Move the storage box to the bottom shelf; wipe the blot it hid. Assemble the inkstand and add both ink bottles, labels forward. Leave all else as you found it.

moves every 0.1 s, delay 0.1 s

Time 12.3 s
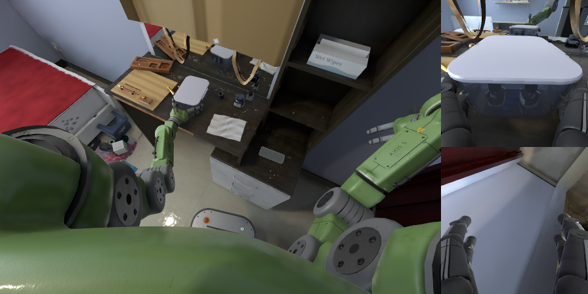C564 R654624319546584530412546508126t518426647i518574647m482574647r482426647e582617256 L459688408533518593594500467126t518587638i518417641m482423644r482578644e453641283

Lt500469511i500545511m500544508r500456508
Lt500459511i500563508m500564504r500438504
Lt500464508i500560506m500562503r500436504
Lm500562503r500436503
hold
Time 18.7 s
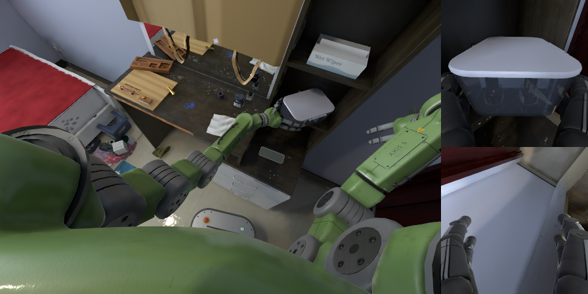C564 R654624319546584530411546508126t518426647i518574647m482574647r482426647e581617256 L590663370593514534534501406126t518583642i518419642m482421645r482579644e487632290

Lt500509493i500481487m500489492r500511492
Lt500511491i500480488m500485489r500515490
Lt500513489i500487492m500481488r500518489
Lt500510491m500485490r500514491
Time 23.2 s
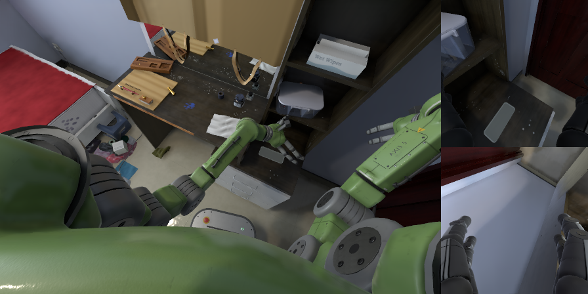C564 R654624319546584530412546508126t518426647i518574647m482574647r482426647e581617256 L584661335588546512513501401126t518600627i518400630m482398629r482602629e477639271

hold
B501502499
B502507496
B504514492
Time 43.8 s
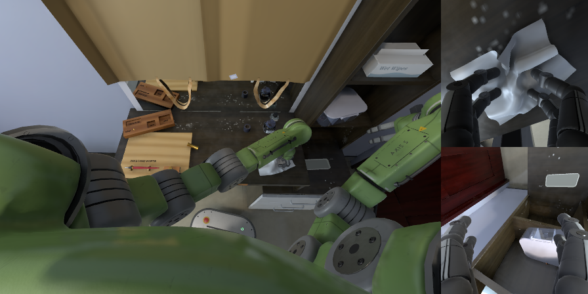C564 R654623319546584530411546508126t518426647i518574647m482574647r482426647e581616256 L572693324500600500586500449050t518534646i518468646m482468647r482532647e508615283

L499492500t500504500i500494500m500494500r500506500
L498482500500501500500t500509500i500490500m500490500r500510500
L495469501500504500500t500515500i500485500m500485500r500515500
L487463504499510500500t500517500i500482500m500482500r500518500
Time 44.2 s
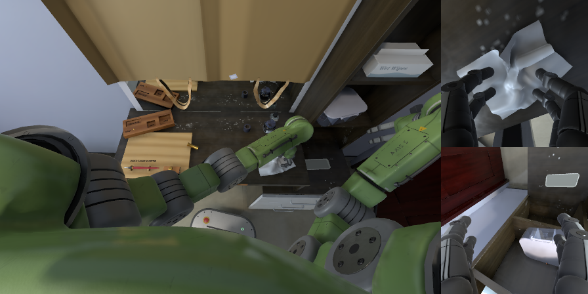C564 R654623319546584530411546508126t518426647i518574647m482574647r482426647e581616256 L571687324500600500585500448067t518541647i518459647m482459647r482541647e507614283

L474469510497521501500t500518500i500482500m500481500r500518500
L463479515496529501500t500516501i500481500m500481500r500519500
L457485517496533501500t500515501i500482500m500482500r500518500
L455489516497534501500t500512500i500486499m500486499r500514499
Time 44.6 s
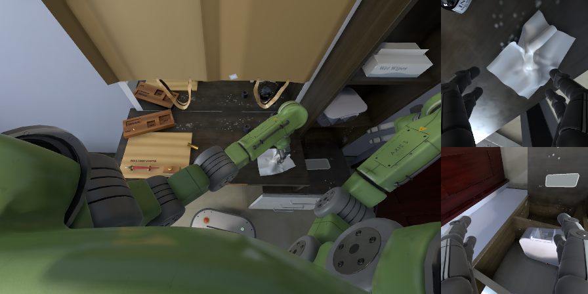C564 R654623319546584530411546508126t518426647i518574647m482574647r482426647e581616256 L558675330499600496559498420117t518566647i518433647m482433647r482567647e499613284

L454490516498534501500t500510499i500492499r500508499
L452491516498534500500t500506498e478509502
Re501500501 L451492516497534500500t500502499e478511502
L450494516498534500500
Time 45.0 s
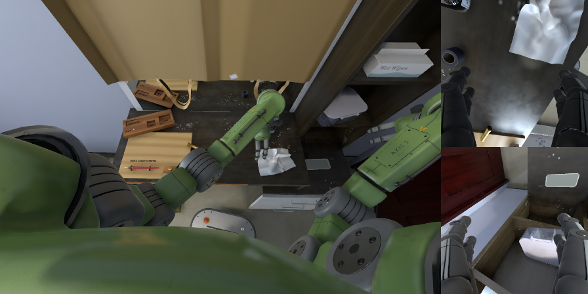C564 R654622319546584530411546508126t518426647i518574647m482574647r482426647e581615256 L541671336497600495520495402126t518575646i518425646m482425646r482575646e491615283

L449495517498534500500
L448496516498534500500
L448496516498534499500
L448497516498534499500
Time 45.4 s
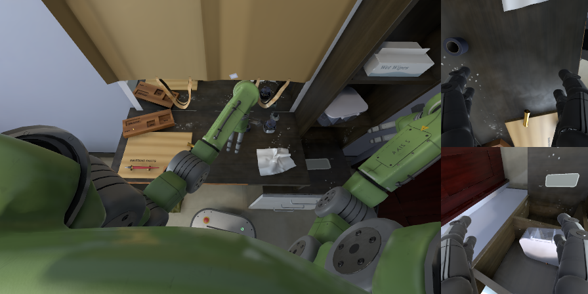C564 R654622319546584530411546508126t518426647i518574647m482574647r482426647e581615256 L520669343495600494470493405126t518575646i518425646m482425646r482575646e481619283

L447498516498534499500
L447499515499533499500e482503501
L447499515499533498500e482500501
L446499515499534498500e483500503
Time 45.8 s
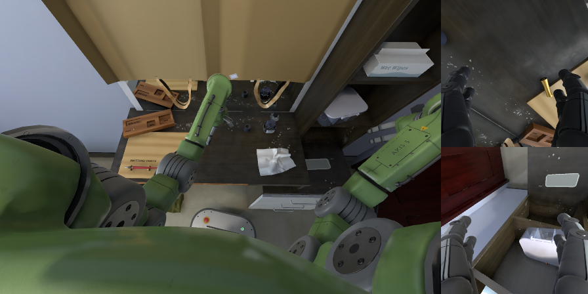C564 R654623319546584530411546508126t518426647i518574647m482574647r482426647e581615256 L497669350495600494428492431126t518575646i518425646m482425646r482575646e473622283

L446499515499534499500
L446500515499534499500
L446501515499534499500
L446501515499534498500
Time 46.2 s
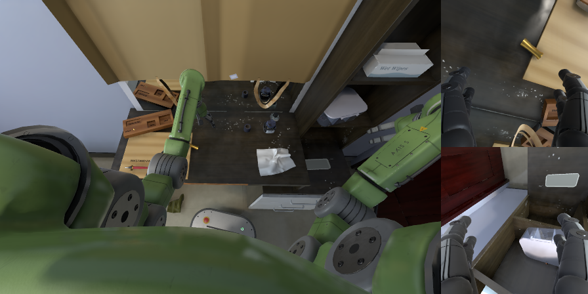C564 R654623319546584530411546508126t518426647i518574647m482574647r482426647e581615256 L475669357496600494403494475126t518575646i518425646m482425646r482575646e466624285

L446501515499534498500
L446501515500533498500
L447501514500533498500
R499499499 L447502514500534498500
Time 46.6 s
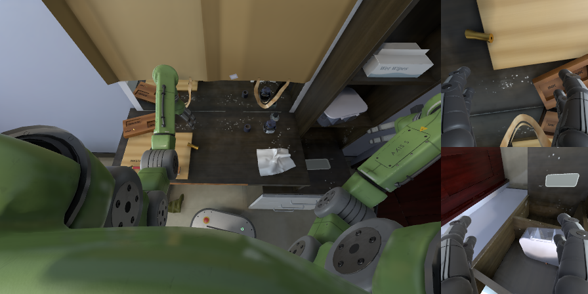C564 R654623319546584530411546508126t518426647i518574647m482574647r482426647e581615256 L452670363497600495403498524126t518575646i518425646m482425646r482575646e458626291

L447503514500534499500
L447503514500534499500
L448503514500534498500
L449503513500533498500
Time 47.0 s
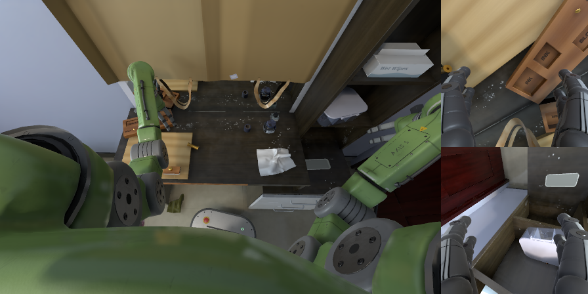C564 R654623319546584530412546508126t518426647i518574647m482574647r482426647e581615255 L426672370499600495431503572126t518575646i518425646m482425646r482575646e446625300

L453504511500531498500
L461503509500526499500
L473502506500518500500
L485500504500511500500
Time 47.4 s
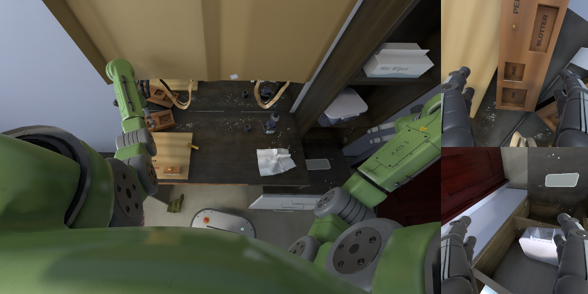C564 R654622319546584530412546508126t518426647i518574647m482574647r482426647e582615255 L411673373500600494460505592126t518575646i518425646m482425646r482575646e439622305

hold
L500499500
hold
hold
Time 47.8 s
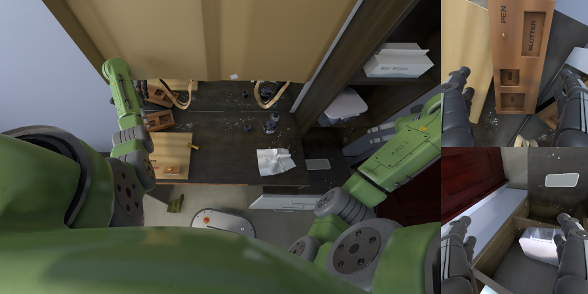C564 R654623319546584530412546508126t518426647i518574647m482574647r482426647e581615255 L408673374499600494466505594126t518575646i518425646m482425646r482575646e437620307

hold
hold
L501499499
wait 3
L500503499500501500500
L500509501
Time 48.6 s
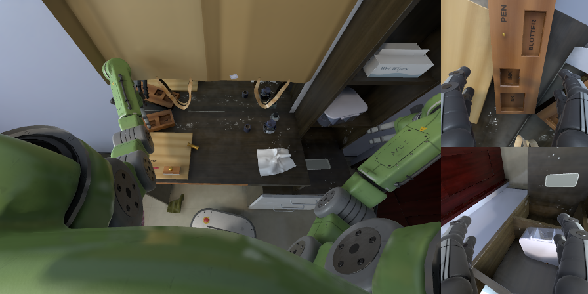C564 R654623319546584530412546508126t518426647i518574647m482574647r482426647e581615255 L408674374499600494466505594126t518575646i518425646m482425646r482575646e437620307

L501518502
L501524503500501500500
L501526502
L500524500
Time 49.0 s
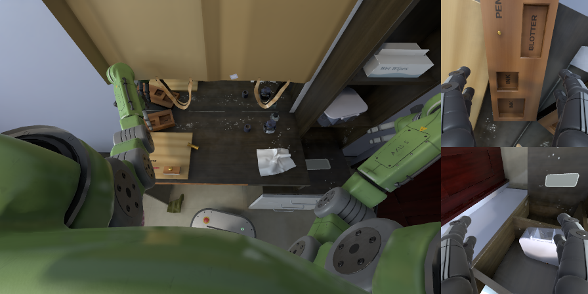C564 R654623319546584530412546508126t518426647i518574647m482574647r482426647e582615255 L408681375499600494467506594126t518575646i518425646m482425646r482575646e437620308

L500518498
L500512498501500500500
L500505499
hold
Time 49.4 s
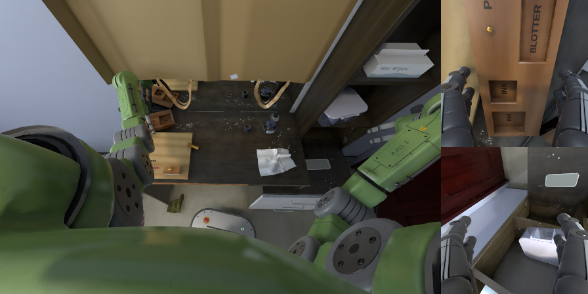C564 R654623319546584530412546508126t518426647i518574647m482574647r482426647e582615255 L408689376499600494468506594126t518575646i518425646m482425646r482575646e437621308

hold
Lt500496501i500503501m500503501r500497501
Lt500490501i500508501m500509501r500492501
Lt500487500i500512500m500512500r500489500
Lt500489500i500511500m500511500r500489500
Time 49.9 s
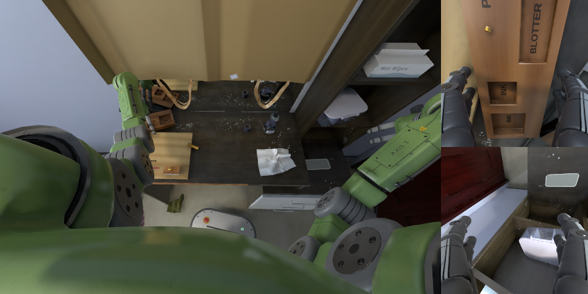C564 R654623319546584530412546508126t518426647i518574647m482574647r482426647e581615255 L408690376499600494468505594126t518571647i518428647m482428647r482572647e437621307

Lt500492499i500510499m500510499r500490499
Lt500495500i500511500m500511500r500489500
Lt500500502i500509502m500508502r500492502
L500499499t500484504i500531502m500530502r500469502
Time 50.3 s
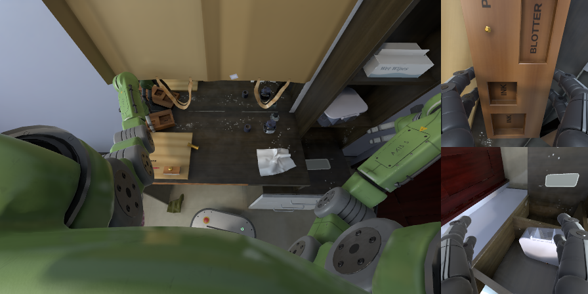C564 R654622319546584530412546508126t518426647i518574647m482574647r482426647e582615255 L408690376499600494468505594107t518561646i518439646m482439646r482561646e437621307

Lt500468502i500551496m500551496r500448496
Lt500462499i500557491m500557491r500440491
Li500556491
hold
hold
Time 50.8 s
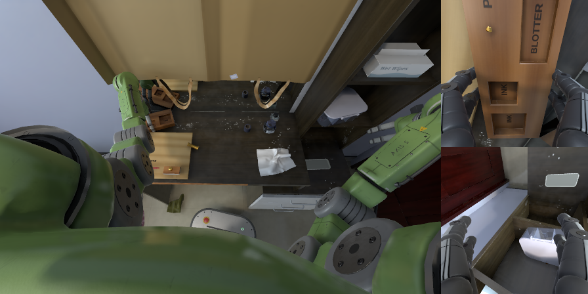C564 R654623319546584530412546508126t518426647i518574647m482574647r482426647e581615255 L408690376499600494468505594103t518560648i518441647m482441647r482560647e437621308

Li500557491
L501499498
L500494497
L501488494501499500500
L504483487504495500500
L509483478506489500500
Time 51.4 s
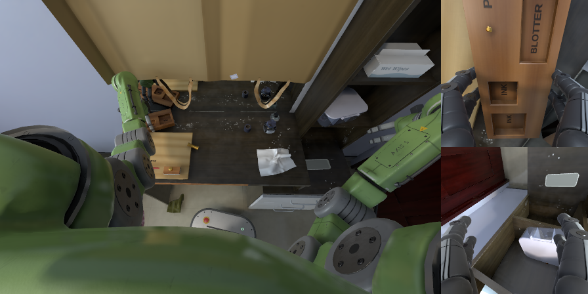C564 R654622319546584530412546508126t518426647i518574647m482574647r482426647e582615255 L409687374499600495466504594103t518560648i518441647m482441647r482560647e438622305

L511489473505480501500
L511492474503472501500
L510496477502468500500
L508498481500467500500
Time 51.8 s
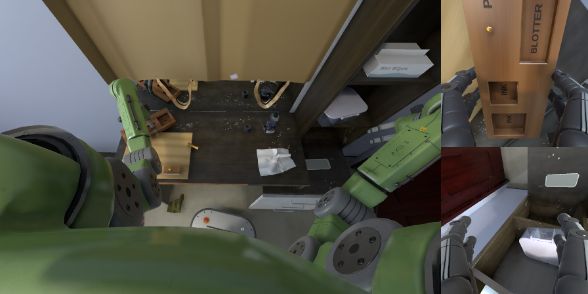C564 R654622319546584530412546508126t518426647i518574647m482574647r482426647e581615256 L413683364498600502438497578103t518560648i518441647m482441647r482560647e442632293

L506499484499468500500
L505498488500468500500
L504498489500467499500
L504498489500467499500
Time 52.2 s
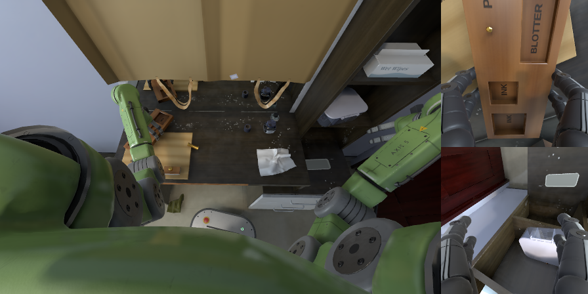C564 R654623319546584530412546508126t518426647i518574647m482574647r482426647e582615255 L416683357498600501406497534103t518560648i518441647m482441647r482560647e446634286

L504498489500468500500
L504498490500468500500
L503498492500468500500
L502499494499467499500e501501498
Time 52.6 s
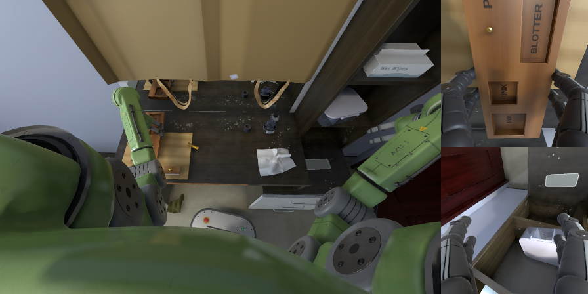C564 R654623319546584530412546508126t518426647i518574647m482574647r482426647e582615256 L417683354497600501400498493103t518560648i518441647m482441647r482560647e447635283

L502499496499468499500
L501498496500468500500
L501498496500468500500
L501498496500467500500
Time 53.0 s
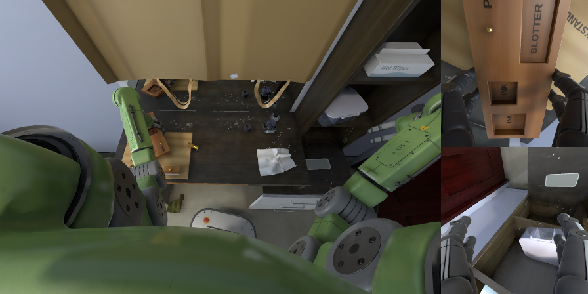C564 R654622319546584530412546508126t518426647i518574647m482574647r482426647e582615256 L418683352498600499415498447103t518560648i518441647m482441647r482560647e447634282

L501499496500468500500
L501500497500468500500
L501502497500468500500
L500502498500468500500
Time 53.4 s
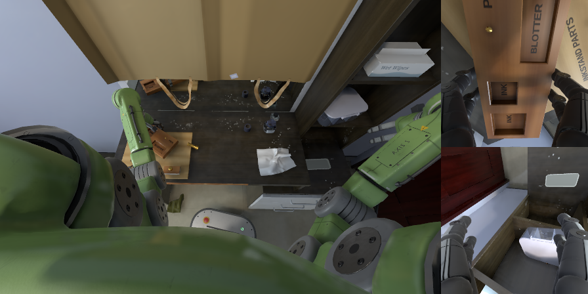C564 R654622319546584530412546508126t518426647i518574647m482574647r482426647e582615256 L418684351499600498450498413103t518560648i518441647m482441647r482560647e448633281

L500501499500470499500
L500501498500473499500
L501500498500480500500
L501500498500488500500
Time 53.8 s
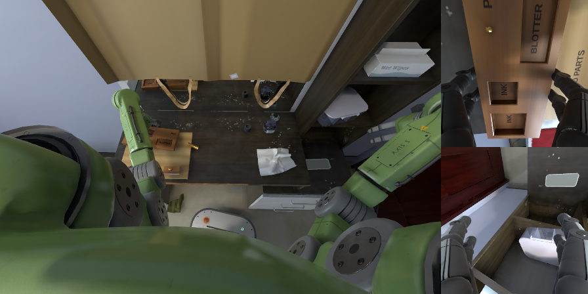C564 R654622319546584530412546508126t518426647i518574647m482574647r482426647e582615256 L418685350500600498490498400103t518560648i518441647m482441647r482560647e447631281

L500498499501494500500
hold
L500498499500500500500
L500498499
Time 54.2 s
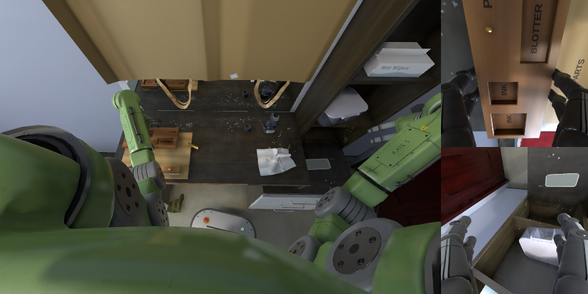C564 R654622319546584530412546508126t518426647i518574647m482574647r482426647e582615256 L418685350500600498498498400103t518560648i518441647m482441647r482560647e448631281

hold
L500500500
L500503499
L500504499
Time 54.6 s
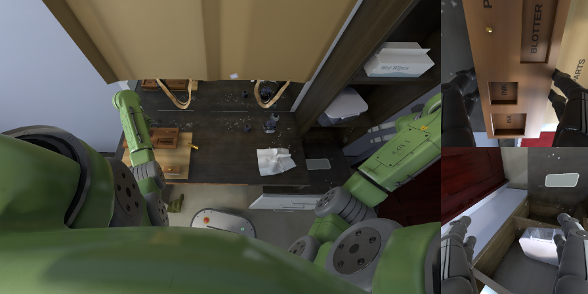C564 R654622319546584530412546508126t518426647i518574647m482574647r482426647e582615256 L418686350500600498498498400103t518560648i518441647m482441647r482560647e447631281

L500504499
hold
Lt500465499m500557491r500440490
L500498499
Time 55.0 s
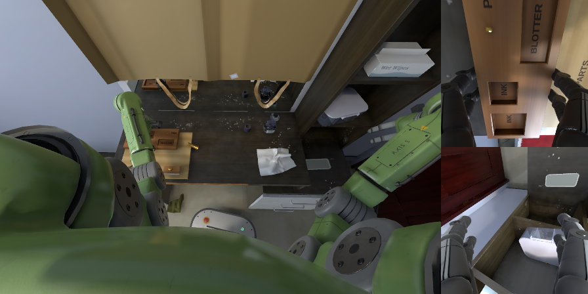C564 R654622319546584530412546508126t518426647i518574647m482574647r482426647e582615256 L418688350500600498498498400103t518560648i518441647m482441647r482560647e448632281

hold
L500499499t500474501i500544497m500544497r500453497
Lt500491502i500515502m500515502r500484502
Lt500501500i500499500m500499500r500501500
Lt500501500i500499500m500499500r500501500
L500499499t500501500i500499500m500499500r500502500
Lt500502500i500499500m500499500r500502500
Lt500505499i500495500m500495500r500505500
Lt500508499i500491500m500491500r500508500
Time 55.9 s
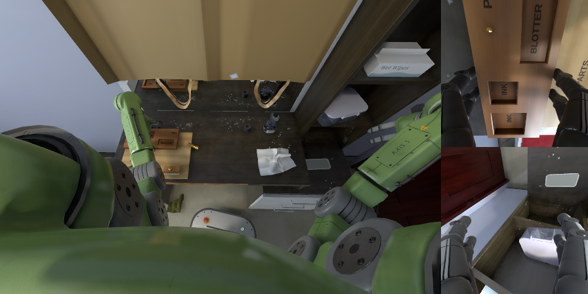C564 R654622319546584530412546508126t518426647i518574647m482574647r482426647e582615256 L418688351500600498498498400111t518564648i518438647m482438647r482564647e447632281

Lt500506499r500506500
hold
hold
hold
hold
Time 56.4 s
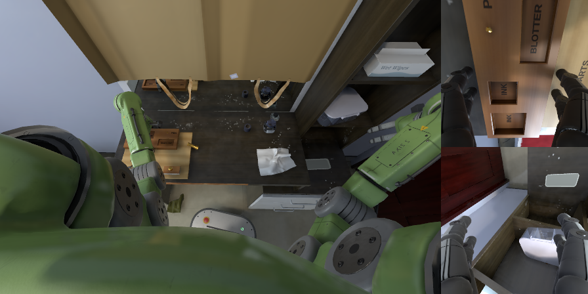C564 R654622319546584530412546508126t518426647i518574647m482574647r482426647e582615256 L418688351500600498498498400126t518571647i518429647m482429647r482571647e447632281

hold
L500496499
L500490499
L501482499
L503476499
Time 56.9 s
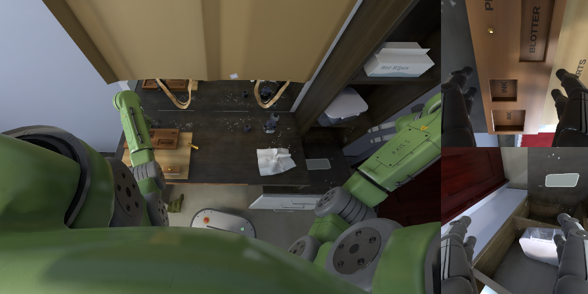C564 R654622319546584530412546508126t518426647i518574647m482574647r482426647e582615256 L418685350500600498498498400126t518571647i518429647m482429647r482571647e447631281

L509475499
L514479499
L514486499
L510493499
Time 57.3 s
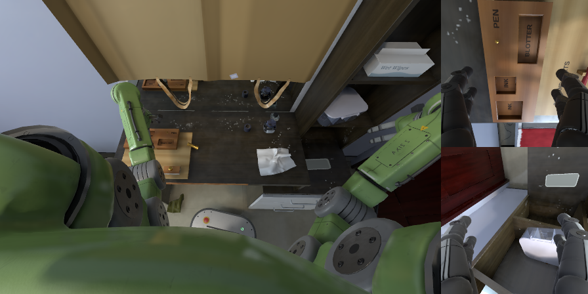C564 R654622319546584530412546508126t518426647i518574647m482574647r482426647e582615256 L423676350500600498498498400126t518571647i518429647m482429647r482571647e449628281

hold
L501499499
hold
hold
hold
